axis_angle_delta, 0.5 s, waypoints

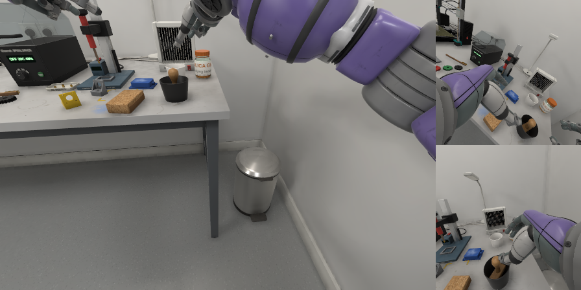R 788 14 178, 50 53 -68, 86 -42 31, 50, tips 15 14 124, 24 79 125, 6 79 126, -10 40 65. L 719 202 234, 58 -60 -55, -70 -71 3, 57, tips 15 3 125, 15 -96 126, 6 -43 74, -10 -40 65. Camera 252 -10 234, 79 -9 -60, -12 -99 0

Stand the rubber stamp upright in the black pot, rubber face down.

right position: -1.2 -1.1 2.7; rotation: -0.38 0.63 0.68 0.2; gripper: 5.0; thumb: 0.0 -0.1 0.0; index: 0.0 0.0 0.0; middle: 0.0 0.0 0.0; ring: 0.0 0.0 0.0
left position: 0.0 0.0 0.0; thumb: 0.0 0.0 0.0; index: 0.0 0.0 0.0; middle: 0.0 0.0 0.0; ring: 0.0 -0.1 -0.1
